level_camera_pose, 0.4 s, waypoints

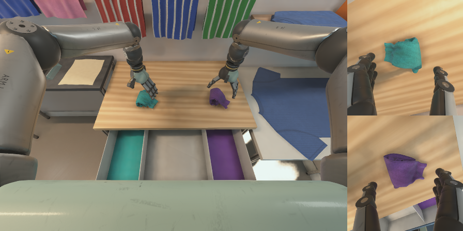R 273 548 522, 1 100 0, 91 -1 -42, 126, tips 0 -74 146, 23 73 146, 0 73 147, -23 73 147. L -173 553 520, -1 100 0, -90 -1 43, 126, tips 0 75 145, 23 -73 146, 0 -73 147, -23 -73 147. Base. Head 0 57. Camera 1450, 0 84 54, 100 0 0
R568637380501600500591499458126t500500500i500500500m500500500r500500500 L457638380499600500410499543126t500500500i500500500m500500500r500500500 B500500500 E500500

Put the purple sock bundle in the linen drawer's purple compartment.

R565641380502600500590498456122t500505501i500496500m500497500r500499501 L456643380501600499409501541124t500496502i500503502m500503501r500503502 E500499
